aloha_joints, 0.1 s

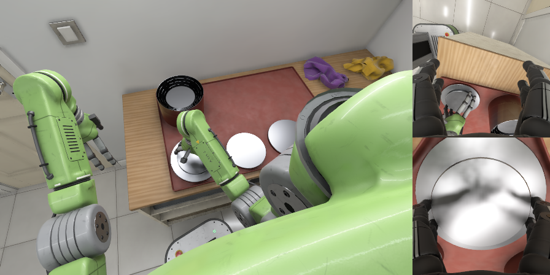R joints -6 -17 29 95 128 138 97, 407 -163 27, 0 0 -100, 81 59 0, 126, tips 18 -83 142, 18 83 142, -18 83 142, -18 -83 142. L joints -10 -6 82 42 107 163 -63, 515 121 219, 0 0 -100, 100 0 0, 126, tips 18 74 147, 18 -74 147, -18 -74 147, -18 74 147. Torso joints 799. Base. Head -30 60. Camera 90 -33 779, 43 -25 -87, -50 -87 0
[-0.175, -0.112, 1.434, 0.732, 1.869, 2.836, -1.101, 1.00, 0.018, 0.074, 0.147, 0.018, -0.074, 0.147, -0.018, -0.074, 0.147, -0.018, 0.074, 0.147, -0.105, -0.289, 0.515, 1.662, 2.228, 2.411, 1.695, 1.00, 0.018, -0.083, 0.142, 0.018, 0.083, 0.142, -0.018, 0.083, 0.142, -0.018, -0.083, 0.142, 0.799, 0.000, 0.000, 0.000, -0.523, 1.048]

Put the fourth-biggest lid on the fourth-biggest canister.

[-0.175, -0.112, 1.435, 0.731, 1.868, 2.837, -1.101, 1.00, 0.018, 0.074, 0.147, 0.018, -0.074, 0.147, -0.018, -0.074, 0.147, -0.018, 0.074, 0.147, -0.104, -0.289, 0.514, 1.662, 2.229, 2.409, 1.696, 1.00, 0.018, -0.071, 0.146, 0.018, 0.062, 0.149, -0.018, 0.063, 0.148, -0.018, -0.063, 0.149, 0.799, 0.000, 0.000, 0.000, -0.523, 1.048]
